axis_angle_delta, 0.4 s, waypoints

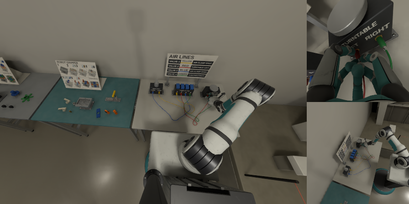R 645 -328 59, 82 6 -57, -57 -3 -82, 27, tips 0 -23 145, 10 8 142, -10 -14 110, 13 -19 86, -10 7 142. Base. Camera 7 190 940, 51 5 -86, 9 -100 0

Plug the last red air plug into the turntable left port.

position: 0.2 0.0 -0.1; rotation: -0.31 -0.95 0.05 0.5; gripper: 2.8; thumb: 0.0 0.0 0.0; index: -1.2 -0.6 -0.5; middle: -0.3 -0.3 -1.0; ring: -0.1 0.2 0.7; little: 1.3 -0.5 -0.6
base: 0.0 0.0 0.0
